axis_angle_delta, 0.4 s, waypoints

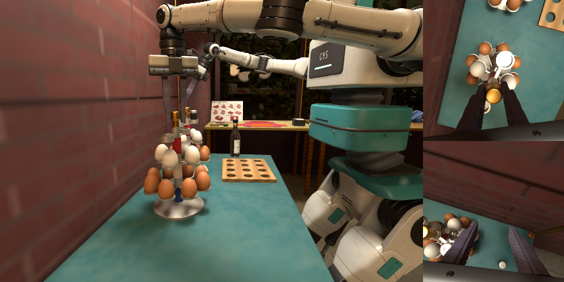R 613 -360 312, 50 2 -87, 5 -100 1, 59. L 588 73 272, 0 0 -100, -95 -32 0, 30. Base. Camera 483 698 339, 1 -98 -21, -100 0 -1

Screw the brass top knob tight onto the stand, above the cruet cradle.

right position: -0.2 0.0 0.0; rotation: 0.13 -0.99 -0.08 0.1
left position: -0.2 -0.1 0.4; rotation: 0.05 -0.15 -0.99 1.3; gripper: 2.0
base: 0.0 0.0 0.0
